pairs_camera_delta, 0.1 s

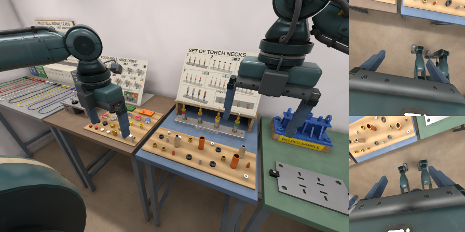R 171 11 319, 0 83 56, 87 27 -40, 110. L -179 26 424, 0 83 56, 87 27 -40, 110. Base. Head 29 34. Camera 1325, 0 -83 -56

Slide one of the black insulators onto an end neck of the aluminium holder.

R: position x=+0 y=+0 z=+0 rotation rx=+0.0 ry=+0.0 rz=+0.0 | L: position x=+0 y=+0 z=+0 rotation rx=+0.0 ry=+0.0 rz=+0.0 | base forward=+17 left=+34 turn_left=+0.7
